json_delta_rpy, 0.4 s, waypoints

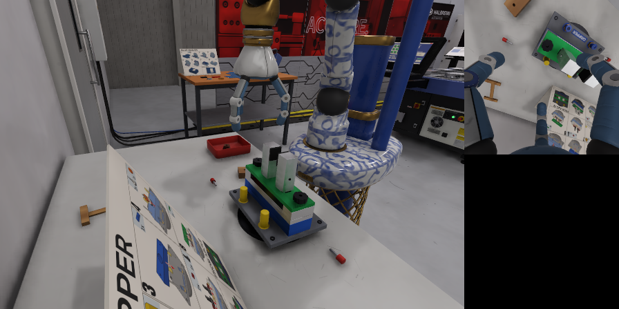R 513 44 231, 0 -2 -100, 29 96 -2, 109, tips 0 -64 147, 53 31 147, -54 31 146. Base. Camera 899 411 394, -60 -67 -44, -75 66 2

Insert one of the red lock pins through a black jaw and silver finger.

{"arm": {"position": {"x": 6.0, "y": -52.5, "z": -12.8}, "rotation": {"roll": 0.3, "pitch": 0.1, "yaw": 0.0}, "grip": 0.55, "thumb": {"thumb_x": 0.0, "thumb_y": 11.3, "thumb_z": -0.1}, "index": {"index_x": -16.3, "index_y": -9.6, "index_z": -2.6}, "middle": {"middle_x": 16.5, "middle_y": -9.8, "middle_z": -1.9}}, "base": {"forward": 0.0, "left": 0.1, "turn_left": 0.0}}
